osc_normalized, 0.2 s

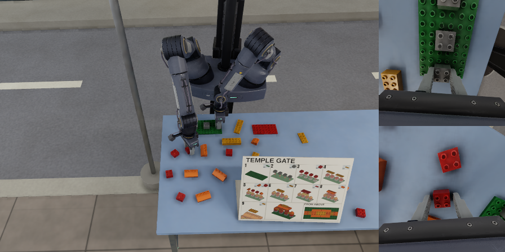R 486 -141 19, 0 0 -100, -79 -62 0, 45. L 312 -8 25, 0 0 -100, -99 -16 0, 30. Base. Camera 1295 -2 1185, -63 -10 -77, -14 99 -2

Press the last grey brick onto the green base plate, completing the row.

[0.000, 0.000, 0.000, 0.000, 0.000, 0.000, 0.90, 0.000, 0.001, 0.003, 0.000, 0.000, 0.000, 0.17, 0.000, 0.000, 0.000]
